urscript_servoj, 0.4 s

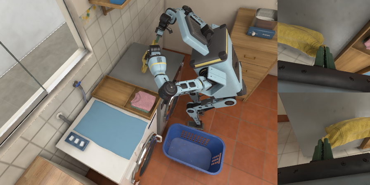R joints 140 40 -81 105 -83 89 -115, 531 -141 1039, 29 18 -94, -6 98 17, 4. L joints 144 43 -85 106 99 -86 63, 534 158 1040, 30 -19 -93, 6 98 -18, 4. Torso joints 323. Base. Camera 244 1070 2023, 24 -53 -82, -95 -28 -10
servoj([2.4475, 0.6977, -1.4148, 1.8363, -1.4497, 1.5549, -1.9993]) # right
rq_move(247) # right
servoj([2.5073, 0.7469, -1.4915, 1.8421, 1.7272, -1.5017, 1.0963]) # left
rq_move(246) # left
set_torso([0.323])
set_base([0.000, 0.000, 0.0000])

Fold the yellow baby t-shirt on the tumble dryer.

servoj([2.5027, 0.7015, -1.3821, 1.7451, -1.5227, 1.4756, -2.1118]) # right
rq_move(248) # right
servoj([2.5399, 0.7462, -1.4312, 1.7395, 1.6546, -1.4399, 0.9828]) # left
rq_move(255) # left
